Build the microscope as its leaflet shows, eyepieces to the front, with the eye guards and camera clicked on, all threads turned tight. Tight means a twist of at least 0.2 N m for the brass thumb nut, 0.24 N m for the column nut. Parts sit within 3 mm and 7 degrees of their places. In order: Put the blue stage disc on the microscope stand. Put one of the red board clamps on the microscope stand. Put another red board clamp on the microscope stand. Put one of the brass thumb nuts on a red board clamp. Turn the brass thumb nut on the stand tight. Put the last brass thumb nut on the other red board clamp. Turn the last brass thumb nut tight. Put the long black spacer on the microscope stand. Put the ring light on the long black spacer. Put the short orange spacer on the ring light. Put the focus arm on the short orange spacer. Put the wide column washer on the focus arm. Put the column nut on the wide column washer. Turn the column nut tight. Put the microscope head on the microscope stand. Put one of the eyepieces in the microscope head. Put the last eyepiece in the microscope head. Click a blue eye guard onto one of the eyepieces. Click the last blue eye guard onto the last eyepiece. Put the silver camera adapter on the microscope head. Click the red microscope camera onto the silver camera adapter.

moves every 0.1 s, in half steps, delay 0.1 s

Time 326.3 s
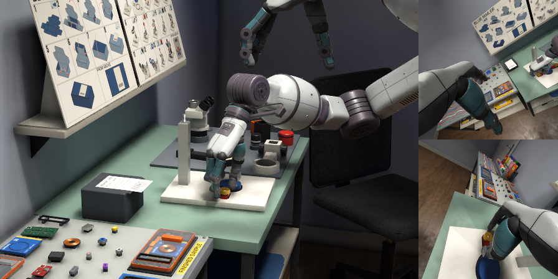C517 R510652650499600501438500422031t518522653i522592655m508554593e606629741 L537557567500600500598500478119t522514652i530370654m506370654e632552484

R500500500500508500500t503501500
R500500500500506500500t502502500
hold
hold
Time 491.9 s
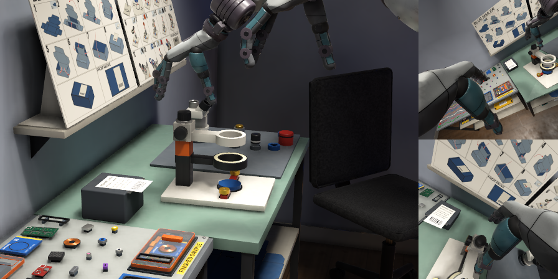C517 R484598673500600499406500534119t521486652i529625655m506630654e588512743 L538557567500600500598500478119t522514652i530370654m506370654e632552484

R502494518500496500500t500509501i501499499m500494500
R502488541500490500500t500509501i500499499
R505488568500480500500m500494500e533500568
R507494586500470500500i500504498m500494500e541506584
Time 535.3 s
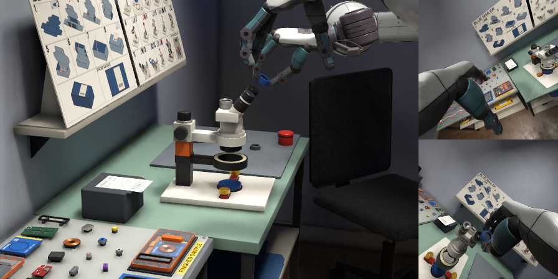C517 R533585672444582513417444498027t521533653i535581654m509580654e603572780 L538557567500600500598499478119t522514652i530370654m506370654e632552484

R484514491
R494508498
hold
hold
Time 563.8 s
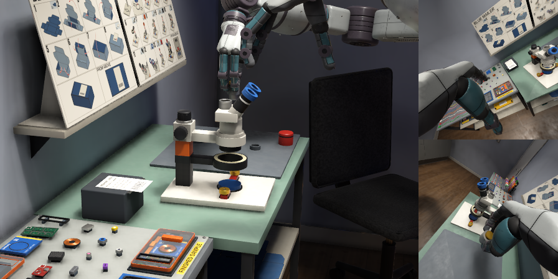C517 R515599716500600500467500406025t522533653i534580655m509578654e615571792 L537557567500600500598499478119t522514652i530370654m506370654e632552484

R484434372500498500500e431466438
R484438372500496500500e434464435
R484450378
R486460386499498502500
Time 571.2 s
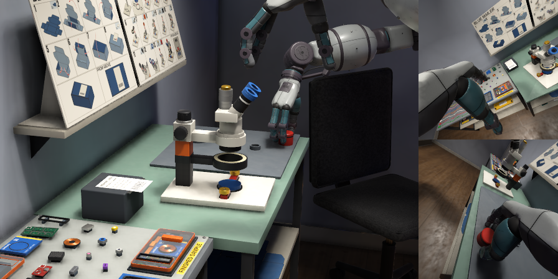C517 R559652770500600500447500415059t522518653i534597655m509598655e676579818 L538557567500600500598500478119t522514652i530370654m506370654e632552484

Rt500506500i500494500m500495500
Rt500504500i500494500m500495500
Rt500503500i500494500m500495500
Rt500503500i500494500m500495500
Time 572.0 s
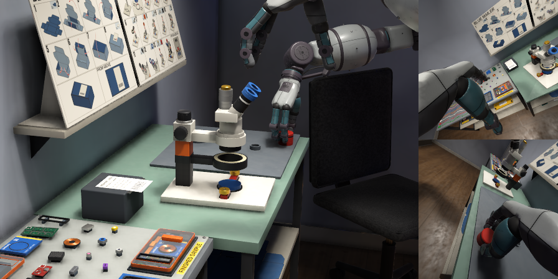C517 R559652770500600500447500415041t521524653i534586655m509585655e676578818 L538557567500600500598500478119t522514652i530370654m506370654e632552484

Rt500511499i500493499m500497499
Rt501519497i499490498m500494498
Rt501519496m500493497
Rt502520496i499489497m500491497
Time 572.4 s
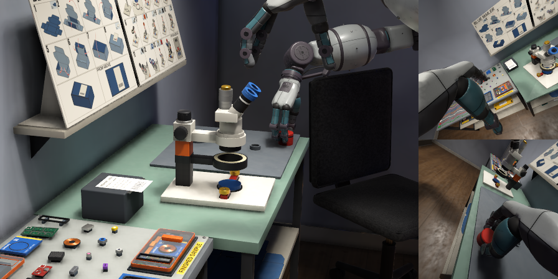C517 R559652770500600500447500415038t521526653i534585655m509584655e676578818 L538557567500600500598500478119t522514652i530370654m506370654e632552484

Ri499488497
Rt502520496
hold
R500492497t502521495i498488497m499491497
R498478496t502522495m499490497
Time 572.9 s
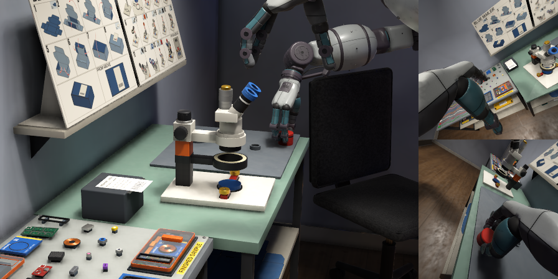C517 R559652770500600500447500415037t521526653i534585655m509584654e676579818 L538557567500600500598500478119t522514652i530370654m506370654e632552484

R492462484i498487497e492486501
R483450468500498500500t503522495
R476438448500496500500t503524494i498486496m500490496
R467430432500494500500t503525494i498485496m500489496
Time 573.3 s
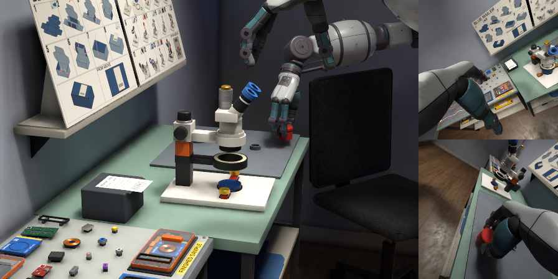C517 R557645767500600500448500415037t521527653i534585655m508583655e675577818 L538557567500600500598500478119t522514652i530370654m506370654e632552484

R460422419500492500500
R455416411500492500500e427498485
R453414404500492500500e418494480
R453414402500490500500e410492475
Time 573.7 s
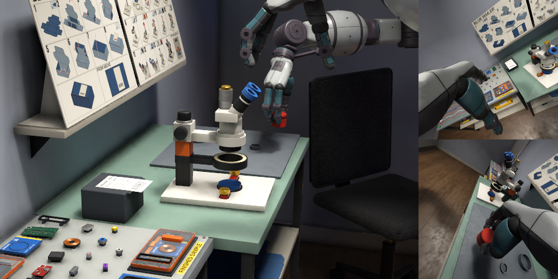C517 R549630752500600500452500412037t521527653i534585655m509583654e663577815 L538557567500600500598499478119t522514652i530370654m506370654e632552484

R452416399500488500500e406494469
R451416401499488502500e402490464
R452418399499488502500e402488459
R452420399500488500500e399482452
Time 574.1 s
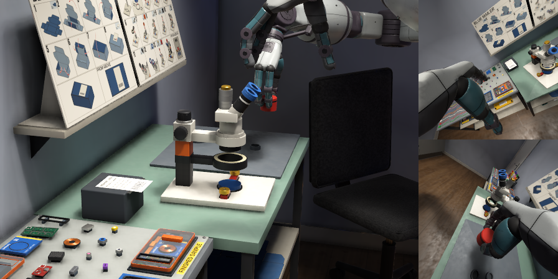C517 R540613731500600500459500409037t521527653i534585655m509583654e644575809 L538557567501600500598499478119t522514652i530370654m506370654e632552484

R450420398500488500500e397476445
R450424398500488500500e397470441
R449424397499490502500e401468436
R450426395499490502500e404468428
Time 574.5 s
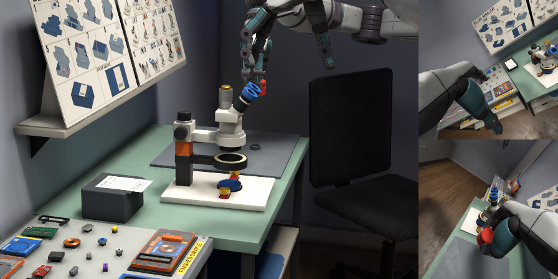C517 R530597710500600500467500406037t521527653i534585655m509583654e623570798 L538557567501600500598499478119t522514652i530370654m506370654e632552484

R450428392499490502500e405468419
R450432392499490502500e407464413
R450442395500492500500e419460417
R453450402502494501500
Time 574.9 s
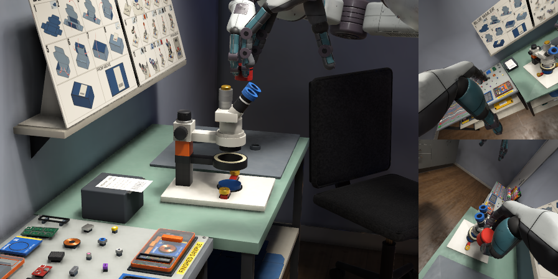C517 R519582689500600499474499404037t521527653i534585655m509583654e604564782 L538557567501600500598499478119t522514652i530370654m506370654e632552484

R457468412500494503500
R465490425
R475514450
R487532473
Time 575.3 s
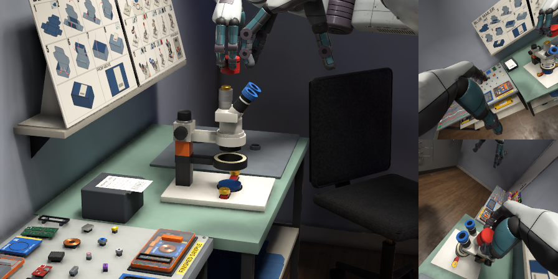C517 R510576670500600500478500402037t521527653i534585655m509583654e591558767 L537557567500600500598499478119t522514652i530370654m506370654e632552484

R496532492
R500518500
hold
hold
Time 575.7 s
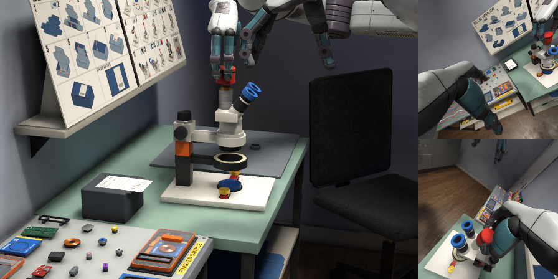C517 R509581666499600500478500403037t521527653i534585655m509583654e589561764 L537557567500600500598499478119t522514652i530370654m506370654e632552484

hold
R500502500
R502508501501500498500
R502510501
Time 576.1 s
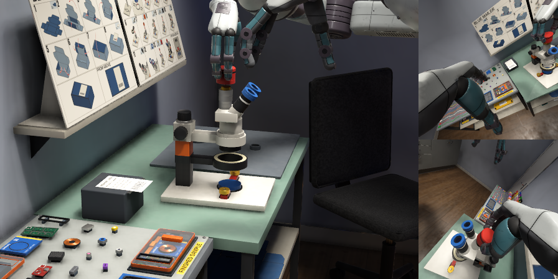C517 R509581667499600500478499403037t521527653i534585655m509583654e590561764 L538557567500600500598500478119t522514652i530370654m506370654e632552484

R502512501
R500510500e504498505
R500510500
hold
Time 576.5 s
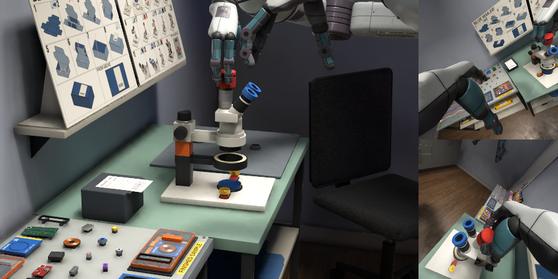C517 R509583667500600500478500403037t521527653i534585655m509583654e590562765 L537557567500600500598500478119t522514652i530370654m506370654e632552484

hold
hold
R500512500t504530492i497483495m500488496
R500522500t505538488i497478493m500484494
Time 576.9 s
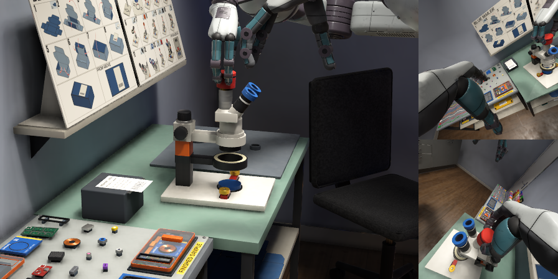C517 R509584667500600500478500403037t521527653i534585655m509583654e590562765 L538557567500600500598500478119t522514652i530370654m506370654e632552484

R500526500t505539487m499483493
R500530500t505540487i497478493
R500530500500500497500t504539487m499483493
R498530499i497479494
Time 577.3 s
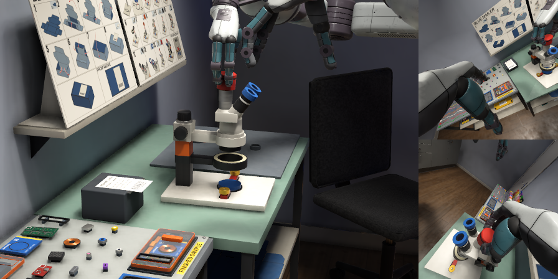C517 R509585667499600500478500403036t521527653i534584655m508583654e590563765 L538556567500600500598500478119t522514652i530370654m506370654e632552484

hold
hold
R500516500
R500508500
R498504499
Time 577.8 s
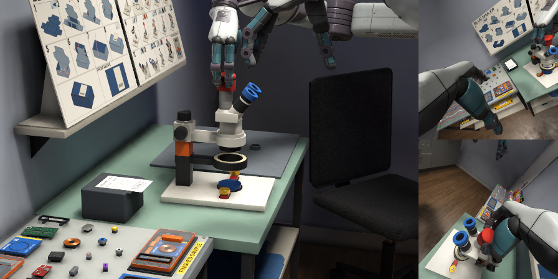C517 R509586667500600500477500403036t521527653i534584655m508583654e590563765 L538557567500600500598500478119t522514652i530370654m506370654e632552484

R500502500
R500500500
hold
hold
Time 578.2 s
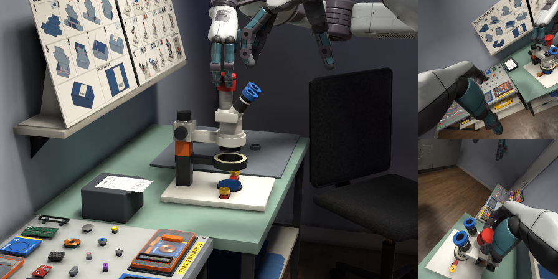C517 R509585667500600500478500403036t521527653i535584655m508583654e590563765 L538557567500600500598500478119t522514652i530370654m506370654e632552484

R500502503
R501502506
R501502506
R501502506
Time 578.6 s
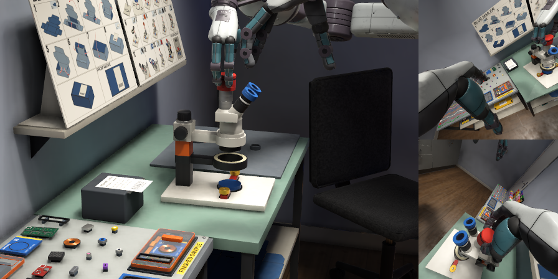C517 R509585667500600500478500403036t521527653i535584655m508583654e590563765 L538557567500600500598500478119t522514652i530370654m506370654e632552484

hold
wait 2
Rt502520495i498489497m500491497
R500500503t501500500i500499500m500499500
R500498503t500499500i500501500m500501500
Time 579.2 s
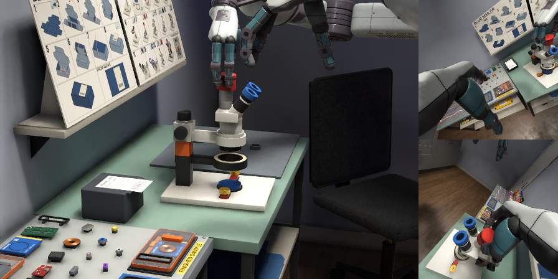C517 R509585667500600499478499403036t521527653i535584655m508583654e590564765 L538557567500600500598500478119t522514652i530370654m506370654e632552484

R499496502
R500486500t500501500i500501500m500501500
R501474498t500500499
R506458502t500496500i500505500m500505500
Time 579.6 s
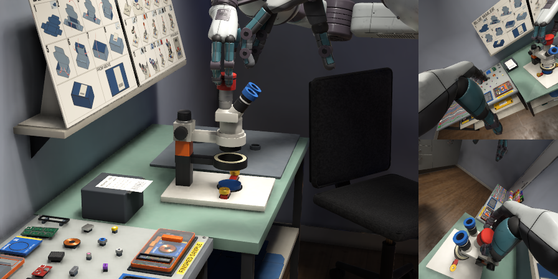C517 R509584668500600500478500403041t521524653i535587655m508585654e590563765 L537557567500600500598500478119t522514652i530370654m506370654e632552484

R511448508t500493500i499510499m500510500e503468507
R530444524500504500500t500492500i499511499m500512500
R550446541500506500500t500492500i499510499m500511500
R571452556500508500500t500491500i500509500m501510500
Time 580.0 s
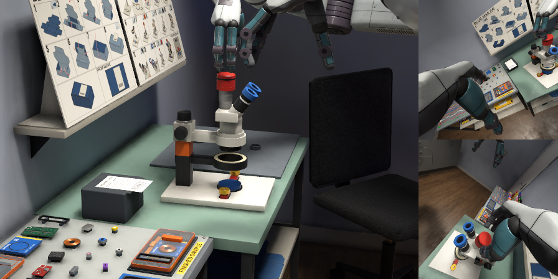C517 R512575669500600500477500403056t521519653i534596654m508595654e591557767 L537557567500600500598500478119t522514652i530370654m506370654e632552484

R582452567500510500500i500507500m501508500e563482580
R592454574500512500500e572482584
R595456576500512497500t501499500m500502500e580484584
R593464572500512497500
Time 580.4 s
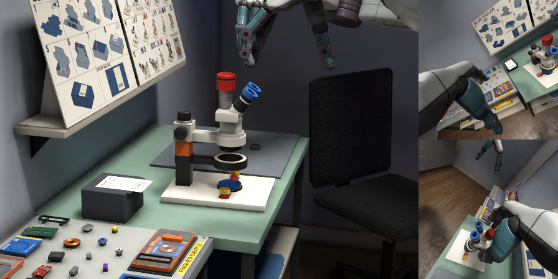C517 R527565682499600500470500405074t521510653i534605654m509605654e603554783 L537557567500600500598500478119t522514652i530370654m506370654e632552484

R585472566500510497500
R574480558501508498500
R563490550500506497500
R546502536
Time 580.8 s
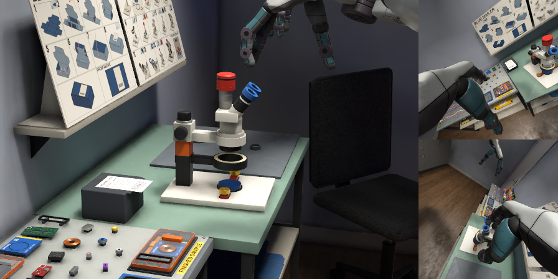C517 R545559696499600500463500407075t522510653i534605654m509606654e619553797 L538557567500600500598500478119t522514652i530370654m506370654e632552484

R530512524e535502523
R515512511
hold
R500502500
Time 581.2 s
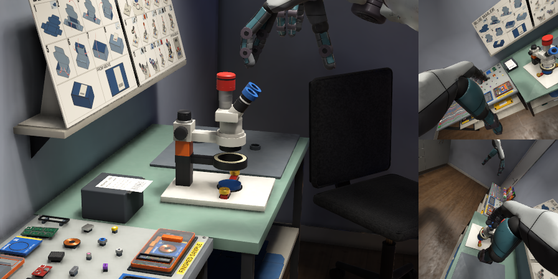C517 R552559702499600499462499408075t522510653i534605654m509606654e627553802 L538556567500600500598500478119t522514652i530370654m506370654e632552484

hold
hold
R500500500
hold
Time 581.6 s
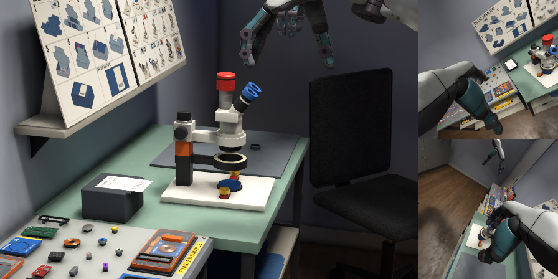C517 R552560702500600500462500408075t522510653i534605654m509606654e627553802 L537557567500600500598500478119t522514652i530370654m506370654e632552484

hold
hold
hold
hold
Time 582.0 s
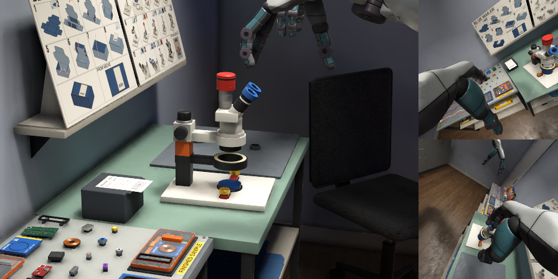C517 R552560702500600500462500408075t522510653i534605654m509606654e627553802 L538557567500600500598500478119t522514652i530370654m506370654e632552484

hold
hold
hold
hold
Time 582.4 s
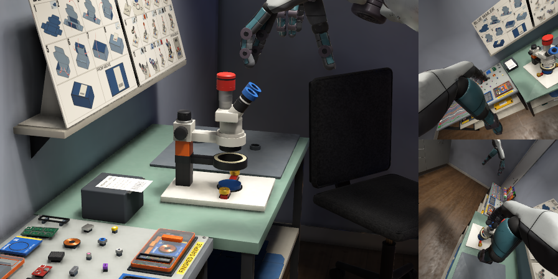C517 R552560702500600500462500408075t522510653i534605654m509606654e627553802 L538557567500600500598500478119t522514652i530370654m506370654e632552484

done
